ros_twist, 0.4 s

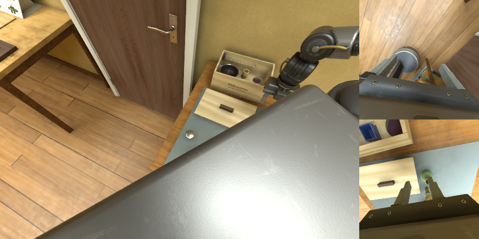R 260 -566 142, 0 -1 -100, -79 -61 0, 44. L 411 371 318, 0 0 -100, 84 -54 0, 110. Base. Head -30 62. Camera 105 -32 739, 41 -23 -88, -50 -87 0

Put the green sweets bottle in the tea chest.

right_twist: {linear: {x: -0.069, y: 0.017, z: -0.050}, angular: {x: 0.00, y: 0.00, z: 0.00}}
right_gripper: {position: 0.044}
left_twist: {linear: {x: 0.000, y: 0.000, z: 0.000}, angular: {x: 0.00, y: 0.00, z: 0.00}}
left_gripper: {position: 0.110}
cmd_vel: {linear: {x: 0.000, y: 0.000}, angular: {z: 0.000}}
head: {pan: 0.00, tilt: 0.00}
